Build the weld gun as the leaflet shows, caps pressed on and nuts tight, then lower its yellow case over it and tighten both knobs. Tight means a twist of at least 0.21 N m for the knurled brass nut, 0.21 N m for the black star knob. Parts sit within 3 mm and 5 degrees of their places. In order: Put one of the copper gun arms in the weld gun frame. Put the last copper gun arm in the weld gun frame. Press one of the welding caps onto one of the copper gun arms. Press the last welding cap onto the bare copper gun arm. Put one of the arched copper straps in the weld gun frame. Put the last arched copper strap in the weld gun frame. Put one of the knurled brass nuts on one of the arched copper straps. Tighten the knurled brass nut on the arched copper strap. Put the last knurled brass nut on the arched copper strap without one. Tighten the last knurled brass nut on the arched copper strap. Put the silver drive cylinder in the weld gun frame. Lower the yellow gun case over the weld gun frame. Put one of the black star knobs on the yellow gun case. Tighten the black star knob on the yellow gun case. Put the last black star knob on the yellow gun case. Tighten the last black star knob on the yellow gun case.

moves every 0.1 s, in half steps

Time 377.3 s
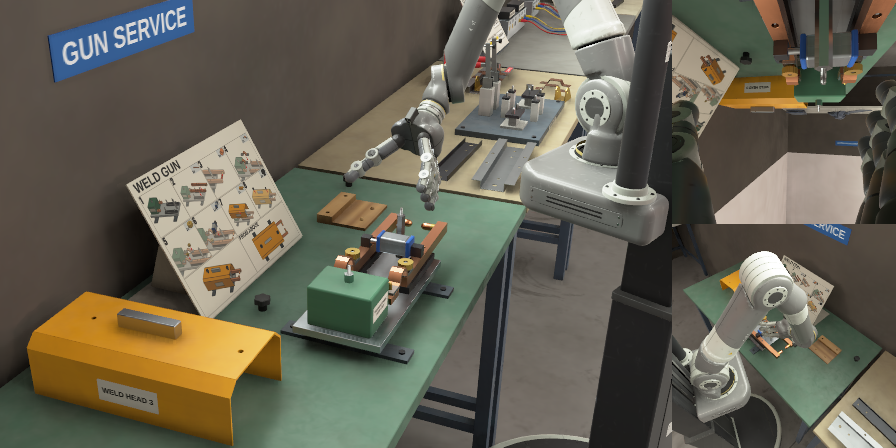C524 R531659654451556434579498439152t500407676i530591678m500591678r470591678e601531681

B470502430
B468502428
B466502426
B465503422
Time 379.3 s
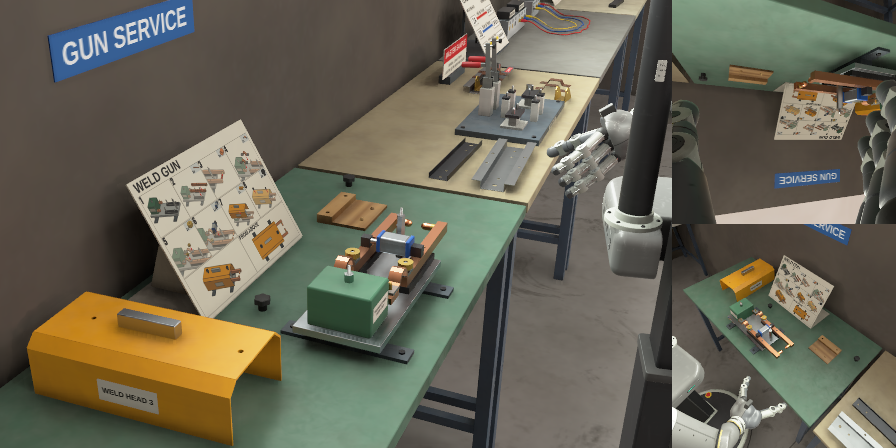C524 R625659680418556507490498401152t500407676i530591678m500591678r470591678e685531634

B494501485
R497500501500498500500
B496501503
B489501516
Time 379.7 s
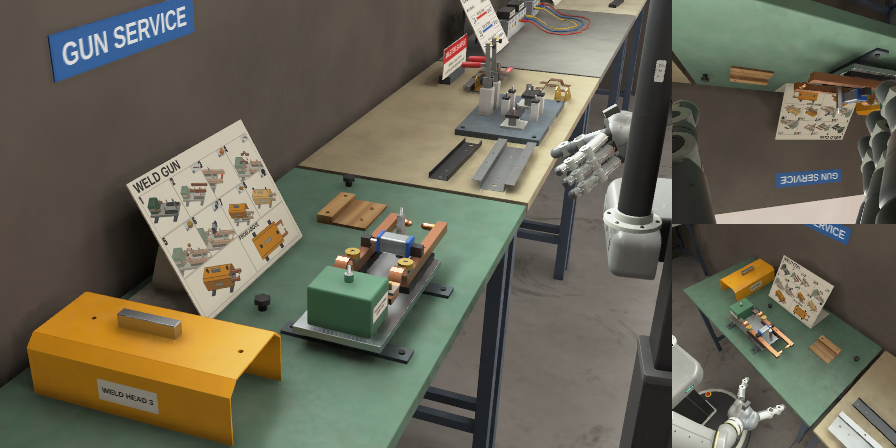C524 R626659679418556507490498400152t500407676i530591678m500591678r470591678e686531632

B480500532
R496498494 B473500548
B466499561
B460498571
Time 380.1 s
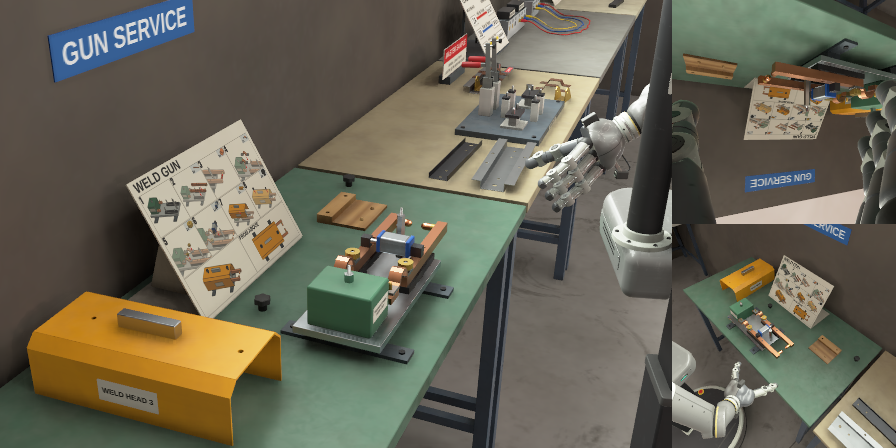C524 R608659660417556496504498400152t500407676i530591678m500591678r470591678e676531623

B456497577
R500498496 B455497579
B455496578
B458496574
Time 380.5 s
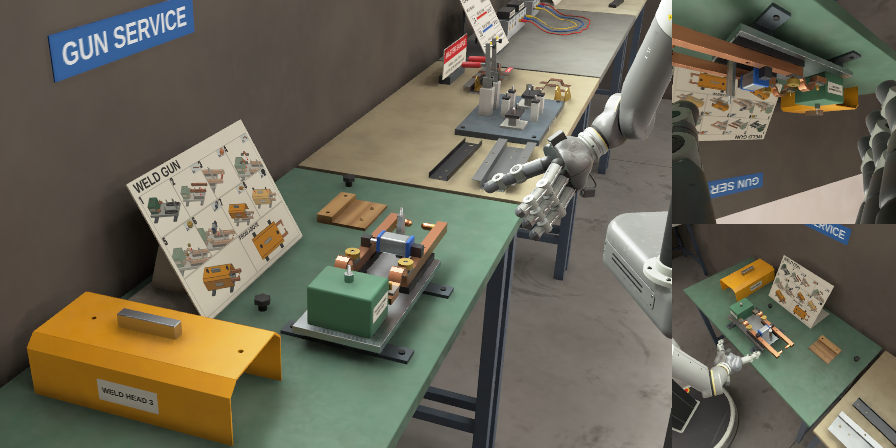C524 R588659629420556480523498403152t500407676i530591678m500591678r470591678e661531605

B462497565
B467497554
B474498542
R501500503 B483498527
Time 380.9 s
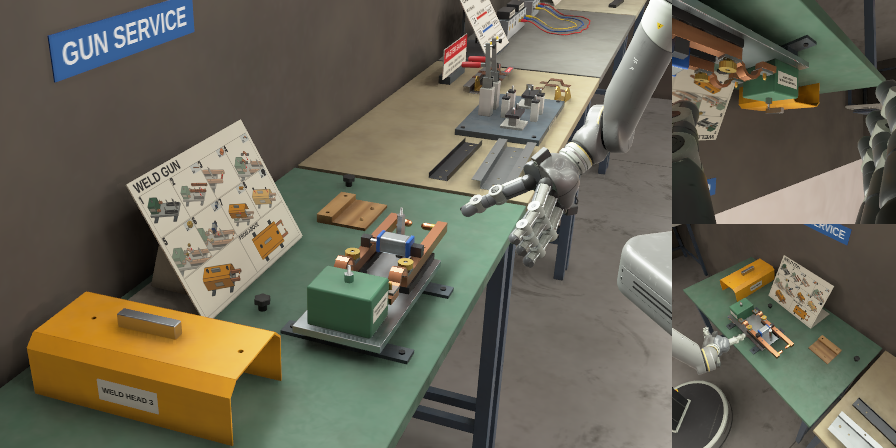C524 R576659601424556467539499408152t500407676i530591678m500591678r470591678e652531589

R502502505 B492499513
R501502507500500500500 B500499506
B507499510
B512499520
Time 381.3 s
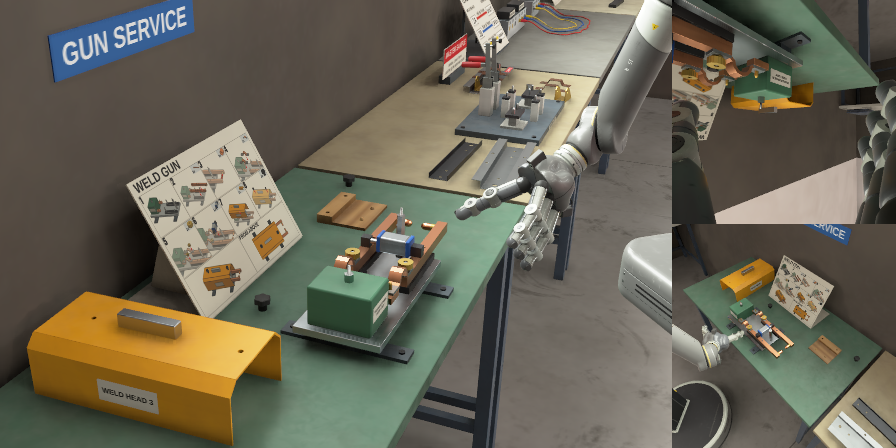C524 R573659598426556464543499410152t500407676i530591678m500591678r470591678e650531588

R498500499 B516499532
B521500542
B525500551
B529500558
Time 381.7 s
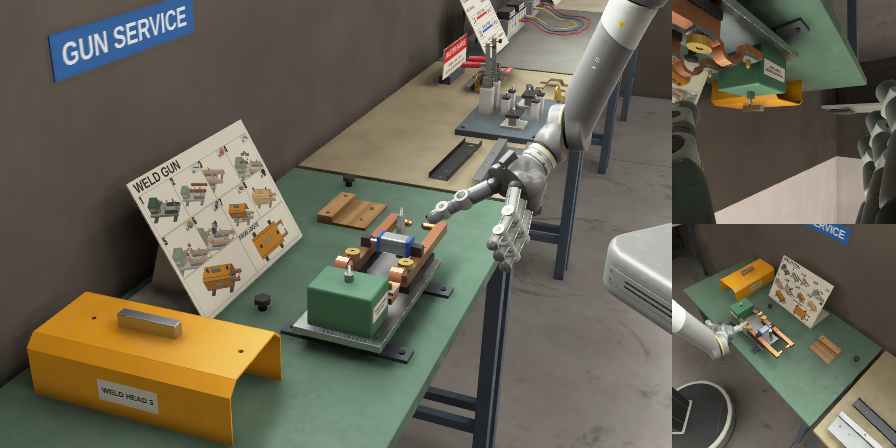C524 R560659594431556454555499416152t500407676i530591678m500591678r470591678e639531594

R498500499 B533501566
B535501573
B537502577
R501500498 B539502581
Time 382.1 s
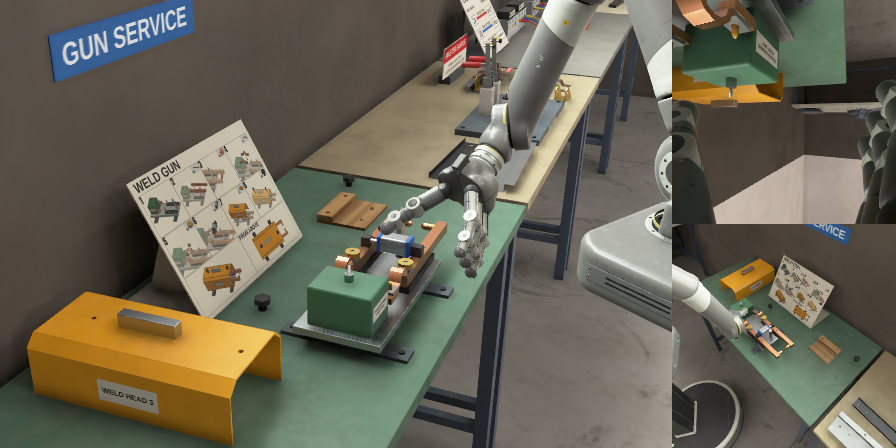C524 R540659584443556440572499430152t500407676i530591678m500591678r470591678e618531601

B540503582
B540503583
B540503581
B539503579
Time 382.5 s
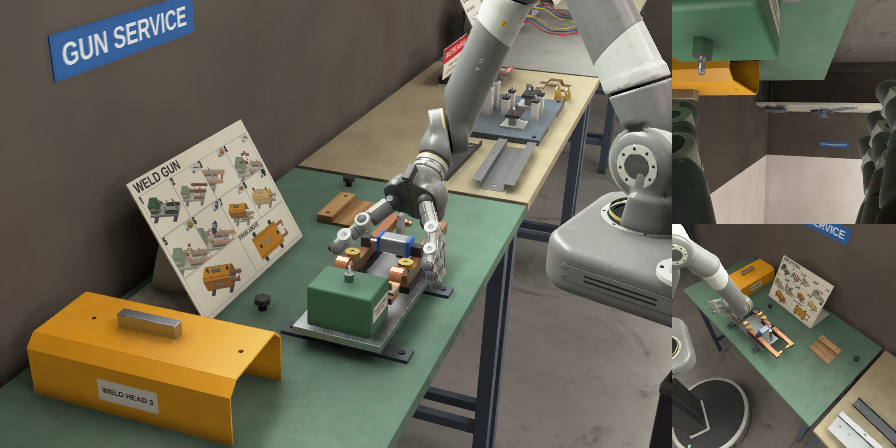C524 R521659568459556428586499450152t500407676i530591678m500591678r470591678e593531604

B537503575
B534503569
B531502563
B527502555
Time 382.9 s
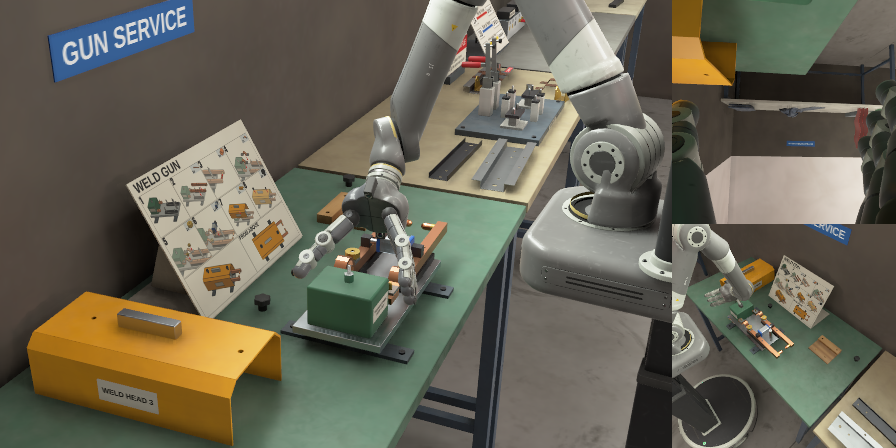C524 R509659552475557422595499468152t500407676i530591678m500591678r470591678e571531601

B524502547
B519501537
R501500503 B514501526
B509501517
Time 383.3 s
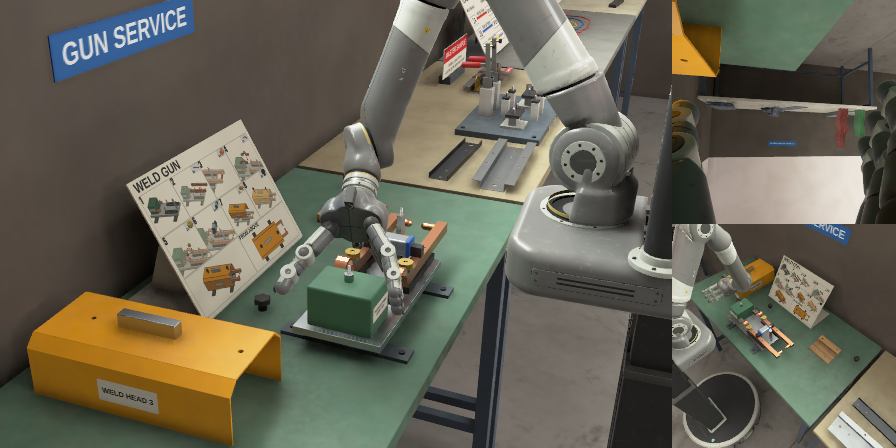C524 R504659542483557419598499479152t500407676i530591678m500591678r470591678e559531597

B505501508
hold
hold
hold
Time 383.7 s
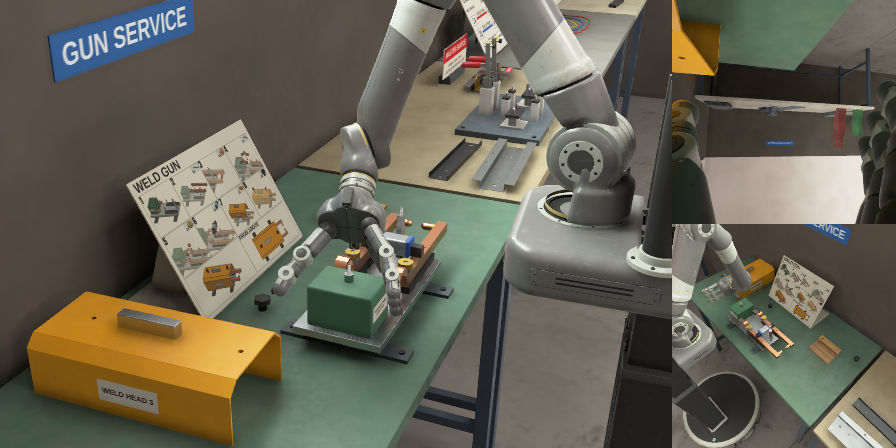C524 R504659542484557419598499479152t500407676i530591678m500591678r470591678e557531597

hold
R476500500511492509500t500502500i500497500m500497500r500497500 B500500500
R452500501522486519500t500511500i500489500m500489500r500488500
R436498500532480523500t500511500i500488500m500488500r500488500
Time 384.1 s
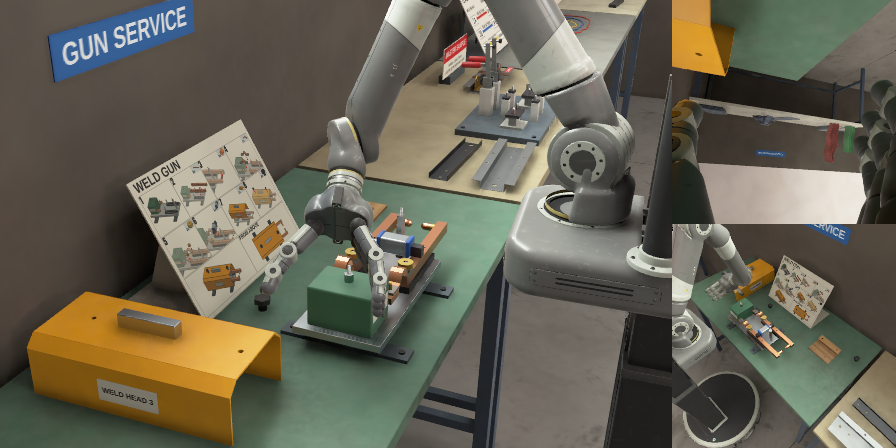C524 R497660542484564425599509487146t500414677i530583679m500583679r470583678e557530594

R429498502537474525500t500510499i500490499m500490499r500489500
R425498502537472525500t500508499i500490499m500490499r500489500
R423500501538470523500t500507500i500489500m500489500r500488500
R421500500537470521500t500507500i500488500m500488500r500488500
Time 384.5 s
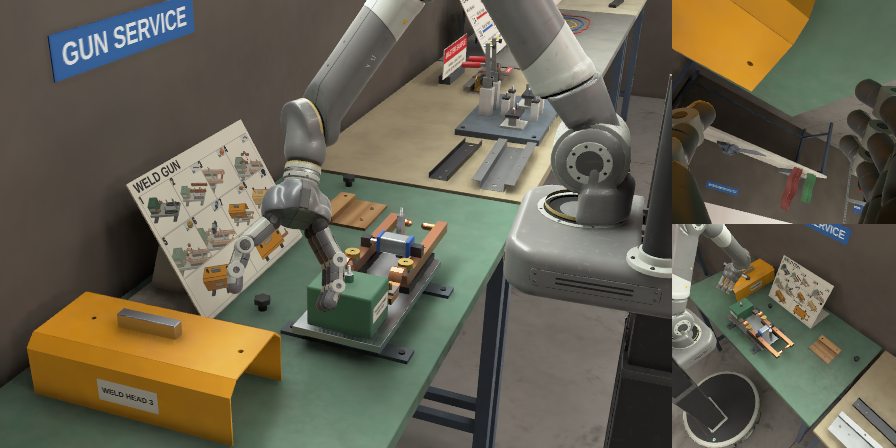C524 R480660543487580442595527516123t500423676i530570678m500570678r470569678e555530586

R421498500538468519500t500507500i500488500m500488500r500488500
R422498503537466516500t500507500i500488500m500489500r500488500
R423500501536464514500t500508499i500488500m500488500r500488500
R421502500536462512500t500509499i500488500m500488500r500488500
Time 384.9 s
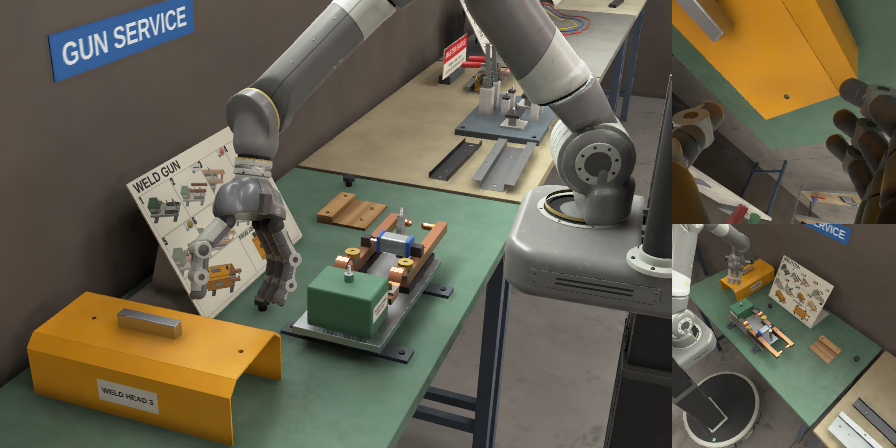C524 R462660544490592462583529548101t500432676i530556678m500556678r470555678e547534577

R421502500535462509500t500510500i500488500m500488500r500488500
R423502501535462505500t500510500i500488500m500488500r500488500
R423502501534460502500t500511500i500488500m500488500r500488500
R421502500533458499500t500511500i500488500m500488500r500488500
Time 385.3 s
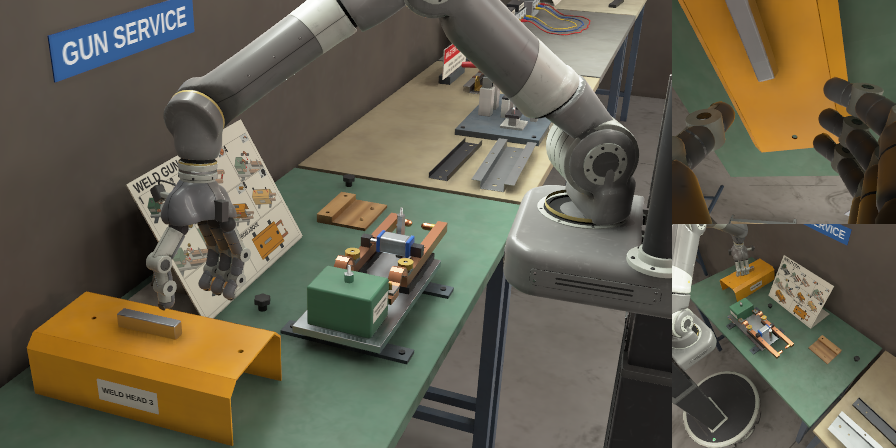C524 R447660544495598481565517574079t500441676i530543678m500544678r470543678e536544566

R423506501532458497500t500511500i500495500m500490500r500495500
R428516501529462493500t500512500i500495500m500495500r500495500
R436526502525466493500t500512500i500496500m500496500r500497500
R462538501515478496500t500512500m500498500
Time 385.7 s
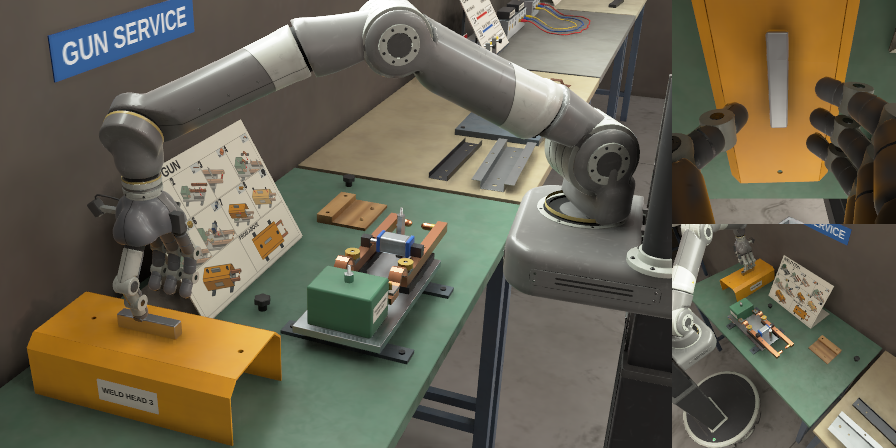C524 R430664545502600504538495592056t500455676i530535678m500534678r470535678e522563557

R490542502t500502500i500498500
R503526503t500507498i500494499m500495499r500495499
Rt500505500i500499500m500499500r500499500
Rt500508498i500497499m500497499r500497499
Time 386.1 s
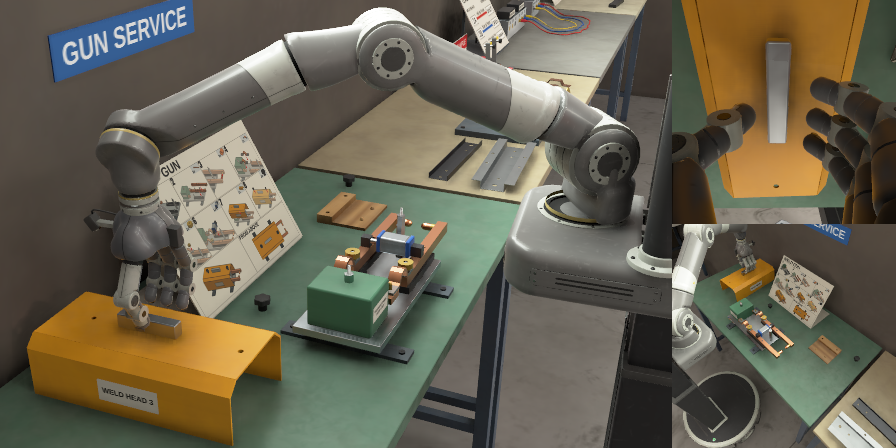C524 R430669545503600505537494593046t500462675i530532678m500532678r470532678e520567556

Rt500502500i500502500m500502500r500502500
Rt500501500
Rt500500501
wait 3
R498518499
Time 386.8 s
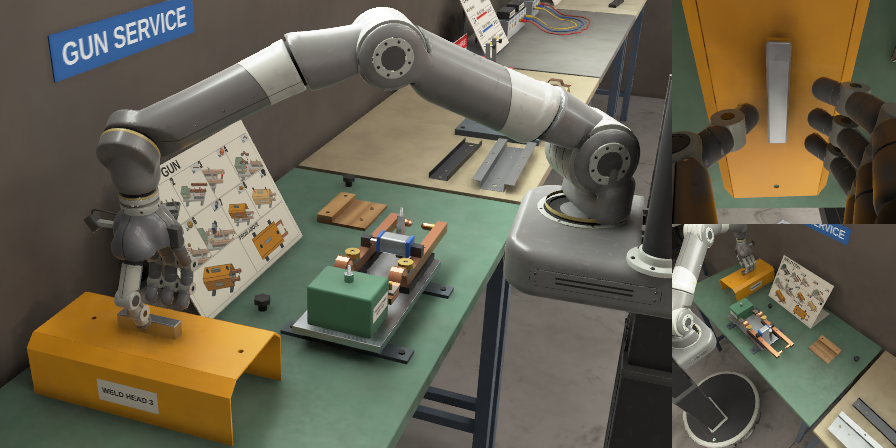C524 R430669545502600505537495593045t500464676i530533678m500533678r470533678e520567556

R496534498502498501500
R496534498
R498520499
hold
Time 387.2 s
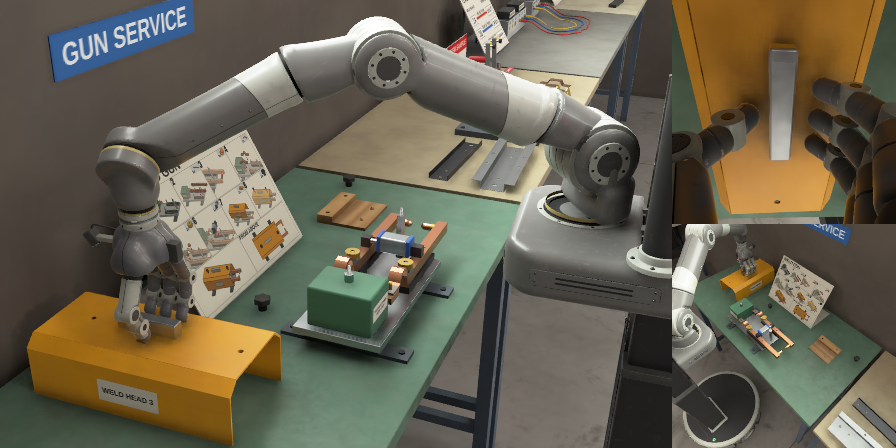C524 R429675545502600506536494593045t500465676i530533678m500533678r470533678e519570556

R501504503
hold
hold
Rt500508500i500492500m500492500r500492500
Rt500512500i500489500m500489500r500489500
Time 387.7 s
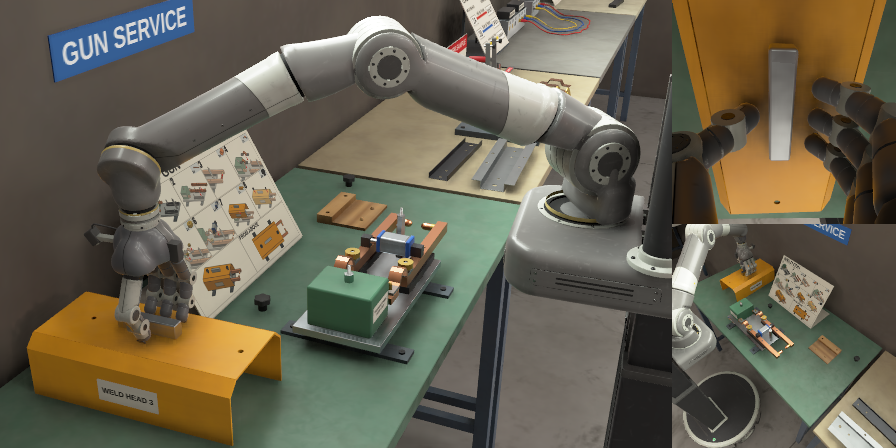C524 R429675545502600505536495593043t500465676i530532678m500532678r470532678e519570556

Ri500489500m500489500r500489500
Rt500512500i500489500m500489500r500489500
Rt500502500i500499500m500499500r500499500
Rt500507497i500498499m500498499r500498499
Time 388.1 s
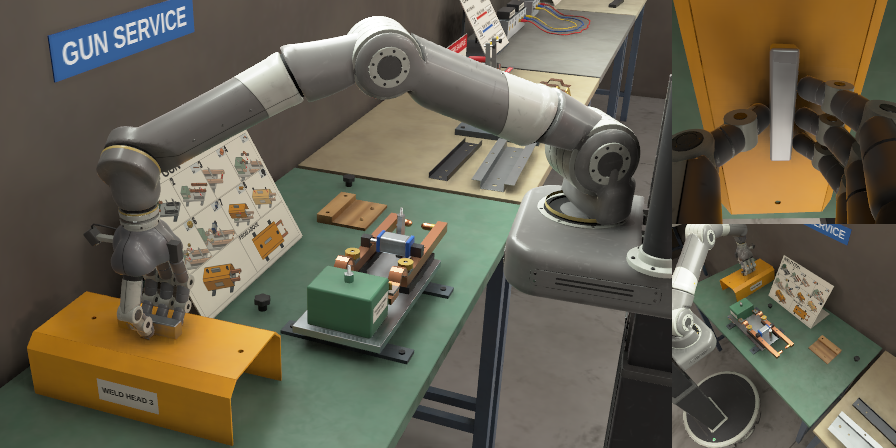C524 R429675545502600505536495593020t500476676i530520678m500520678r470520678e519570556

Rt500513495i500496498m500496498r500496498
Rt500519492i500492497m500492497r500492497
Rt500516493
Rt500517493i500491497m500490497r500490497
hold
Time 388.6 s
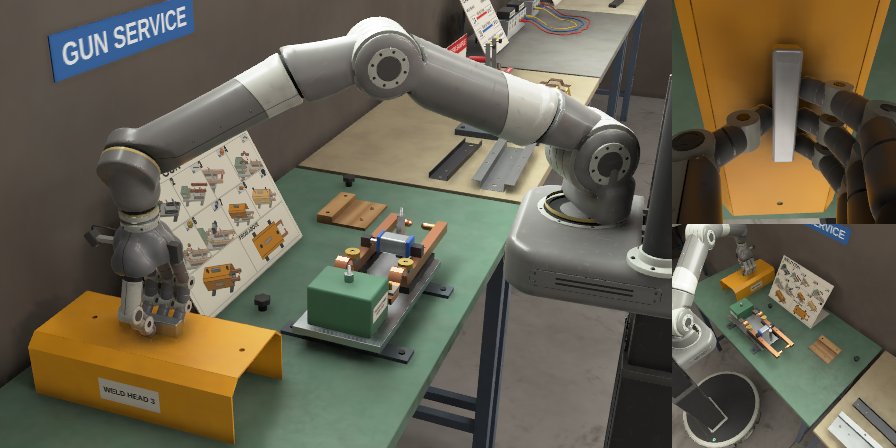C524 R429675545502600506536494593016t500479674i530519677m500519677r470520677e519571556

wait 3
R499498502
R499492502
R500482500
R501466498
R501464498
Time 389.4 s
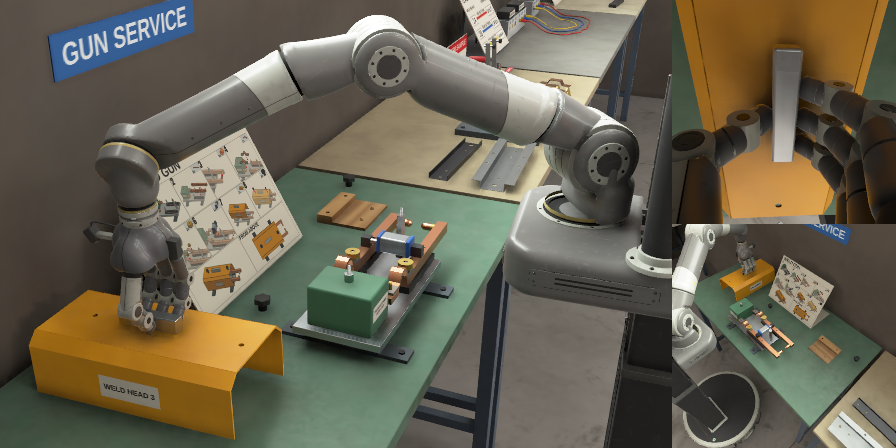C524 R429672545503600506536494593017t500479674i530519677m500519677r470519677e519569556

R500474500
hold
hold
hold
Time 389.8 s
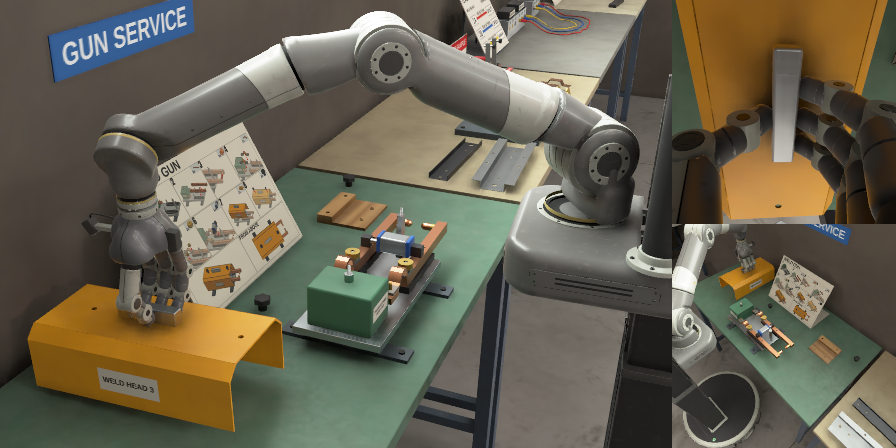C524 R429670545503600506536494593017t500479674i530519677m500519677r470519677e520569556

hold
R502476501
R503460503499498502500
R508454506499492502500
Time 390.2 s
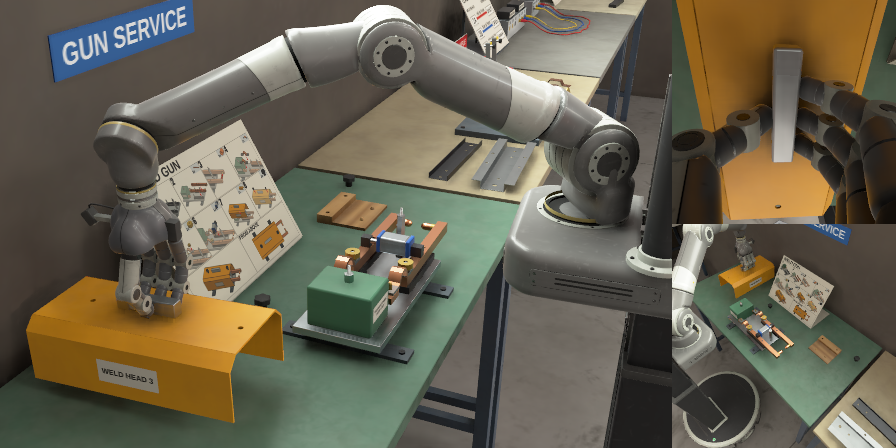C524 R429665546502600505535494594017t500479674i530519677m500519677r470519677e521566556

R516462509502486501500
R517466512502482501500
R516466514500480500500e515470520
R512464518500474500500
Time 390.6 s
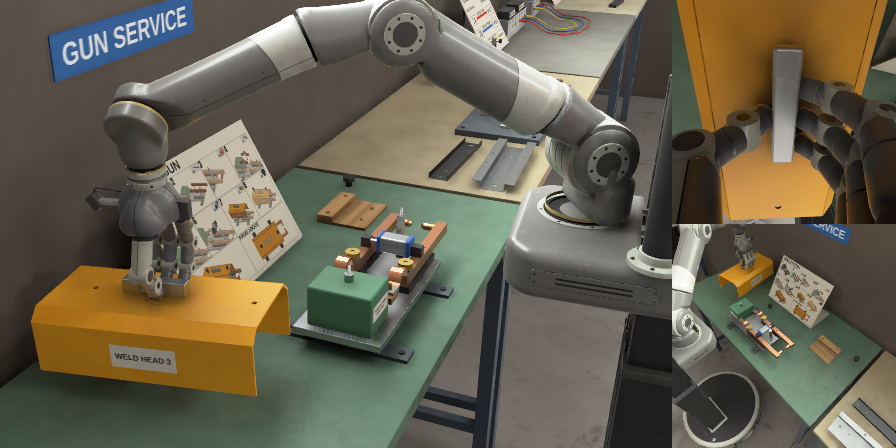C524 R432659548501600506523494597017t500479674i530519677m500519677r470519677e524560559

R509462524499470502500
R509460524501466503500
R510456526502460501500
R517450536500456500500
